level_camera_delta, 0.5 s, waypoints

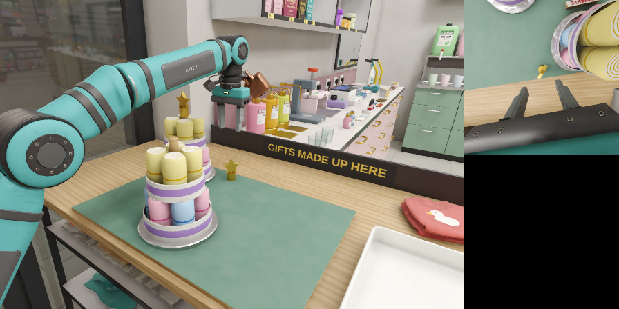R -3 242 868, 0 100 0, -85 0 53, 54. Camera 446, 0 36 93, 100 -1 0

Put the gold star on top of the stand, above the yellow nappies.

R503640506500519501500
